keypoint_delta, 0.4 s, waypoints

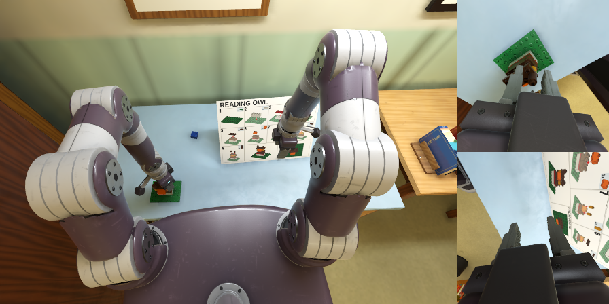R 195 713 402, 0 100 0, -1 0 100, 49. L -244 825 305, 0 100 1, 71 0 -70, 35. Base. Camera 927, 0 88 48, 100 0 0

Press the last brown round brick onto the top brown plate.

R501500500500500500500500500 L490470510500500500500500500 B500500500
